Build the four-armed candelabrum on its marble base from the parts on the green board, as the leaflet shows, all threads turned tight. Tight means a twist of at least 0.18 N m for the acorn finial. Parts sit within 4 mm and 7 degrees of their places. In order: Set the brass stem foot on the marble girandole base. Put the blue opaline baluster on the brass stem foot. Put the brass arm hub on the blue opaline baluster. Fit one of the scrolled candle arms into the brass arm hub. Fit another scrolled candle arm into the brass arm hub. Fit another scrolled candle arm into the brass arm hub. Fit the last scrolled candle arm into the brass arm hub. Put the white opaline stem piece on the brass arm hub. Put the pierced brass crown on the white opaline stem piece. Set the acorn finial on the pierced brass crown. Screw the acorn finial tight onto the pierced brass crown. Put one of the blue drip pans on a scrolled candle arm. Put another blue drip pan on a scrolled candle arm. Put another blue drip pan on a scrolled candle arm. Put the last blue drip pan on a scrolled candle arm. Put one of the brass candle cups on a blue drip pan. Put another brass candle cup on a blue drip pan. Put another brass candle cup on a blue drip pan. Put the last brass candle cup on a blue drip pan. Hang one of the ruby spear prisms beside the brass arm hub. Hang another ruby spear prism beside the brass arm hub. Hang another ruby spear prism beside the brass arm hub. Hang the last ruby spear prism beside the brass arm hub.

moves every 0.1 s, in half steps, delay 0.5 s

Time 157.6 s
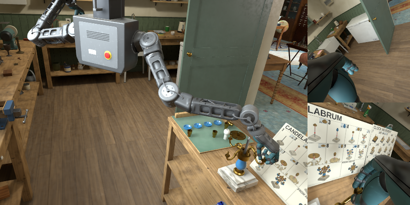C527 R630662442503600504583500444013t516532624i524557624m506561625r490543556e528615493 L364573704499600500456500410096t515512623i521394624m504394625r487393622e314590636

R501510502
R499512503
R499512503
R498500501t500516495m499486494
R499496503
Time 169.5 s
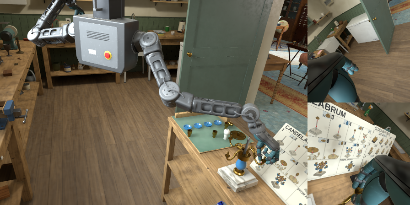C527 R630662442497600493583499445012t515532624i524557625m507562625r490543556e528614493 L364573704499600500456500410096t515512623i521394624m504394625r487393622e314590636

R500500500501510497500
R501500502499508498500
Ri499497499m499487495
hold
hold
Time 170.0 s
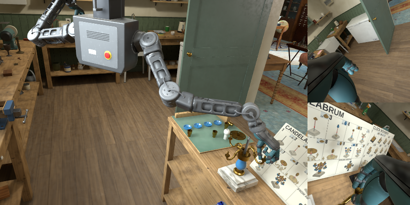C527 R630661442497600493582498442012t515532624i524557625m507561625r490543556e528614493 L364573704499600500456500410096t515512623i521394624m504394625r487393622e314590636

R499498498502498499500
R499496498504494499500
R499496498504492499500
R499498498502492499500
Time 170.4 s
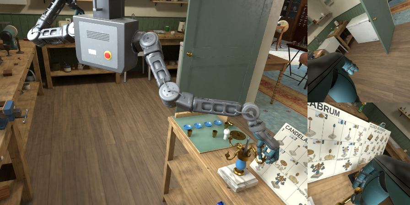C527 R630661443497600493578498438013t516532624i524558625m507561624r490543556e528615493 L363573704499600500456500410096t515512623i521394624m504394625r487393622e314590636

R497500499502496499500
R498500501
hold
hold
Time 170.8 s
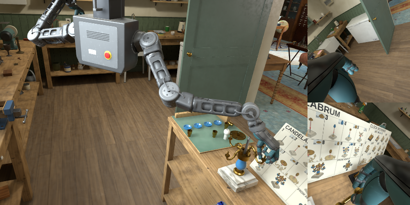C527 R630661442498600494579498439013t516532624i523558625m507561625r490543556e528615493 L364573704499600500456500410096t515512623i521394624m504394625r487393622e314590636

Rt498517494i500497499m499487494
R503502501
R503504501497498499500
R503504501
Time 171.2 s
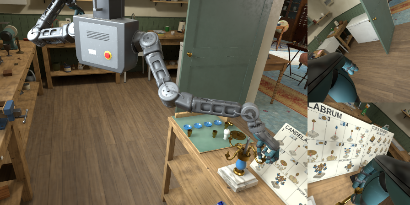C527 R630661442499600495581498442013t516532624i523558625m507561625r490543556e527615493 L364573704499600500456500410096t515512623i521394624m504394625r487393622e314590636

R500506500
R502506499
R500506500
R500504500
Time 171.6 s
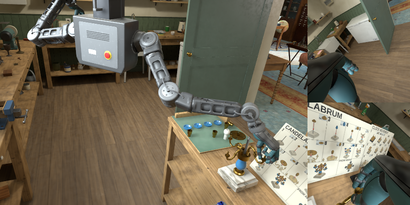C527 R630661443499600495581498442012t515532624i524557625m507562625r490543556e527615493 L364573704499600500456500410096t515512623i521394624m504394625r487393622e314590636

hold
hold
hold
R500490500
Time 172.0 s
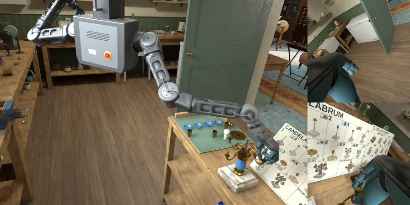C527 R631662443499600494582497443012t515532624i524557625m507562625r490543556e527615493 L364573704499600500456500410096t515512623i521394624m504394625r487393622e314590636

R500484500
hold
R500500500
hold
hold
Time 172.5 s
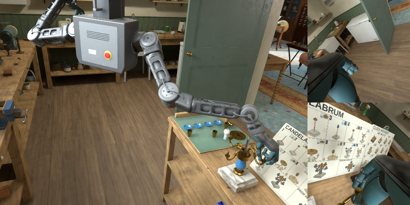C527 R631663443499600494582497443012t515532624i524557625m506562625r490543556e527615494 L364573704499600500456500410096t515512623i521394624m504394625r487393622e314590636

hold
R500498500500502500500
R500494500500504500500
R498494501498506501500
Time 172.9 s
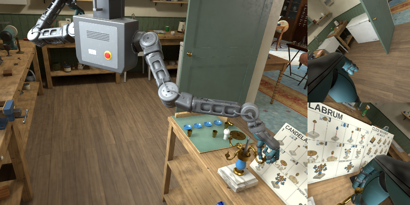C527 R631661443499600494582497443012t515532624i524557625m506562625r490543556e527615493 L364573704499600500456500410096t515512623i521394624m504394625r487393622e314590636

R498496501497506499500
hold
hold
hold
hold
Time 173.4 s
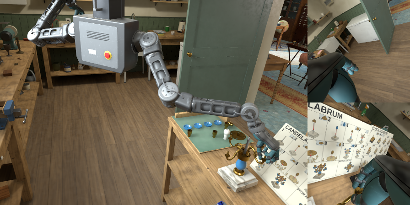C527 R631661443499600494581497441012t515532624i524557625m506562625r490543556e527615493 L364573704499600500456500410096t515512623i521394624m504394625r487393622e314590636

R500500500
hold
R499502498499498503500
R499506498
R500506500
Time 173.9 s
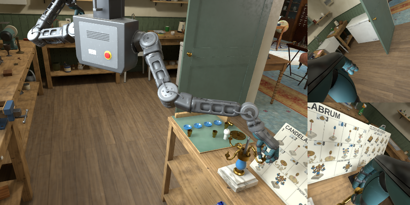C527 R630661443500600493579496439012t515532624i524557625m506562625r490543556e527616493 L364573704499600500456500410096t515512623i521394624m504394625r487393622e314590636

R500508500
R500508500
R500506500
hold
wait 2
